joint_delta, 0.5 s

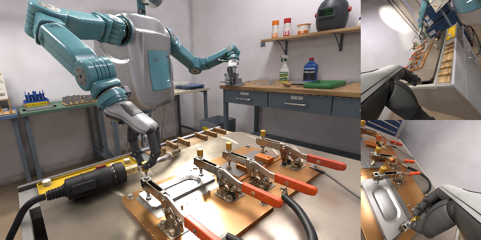R joints 64 90 -92 79 -77 22 171, 407 -622 916, 0 0 -100, 99 -15 0, 8, tips 16 34 124, 24 56 125, 6 57 124. L joints 25 53 -11 102 97 -82 -55, 424 284 1004, 4 -17 -98, -24 96 -18, 96, tips 15 12 123, 21 -106 124, 4 -106 125. Torso joints 370. Base. Camera 670 -1003 1119, -40 88 -24, 92 40 -6

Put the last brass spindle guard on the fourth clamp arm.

R496495498495505495496492t500508498i499496499m500496498
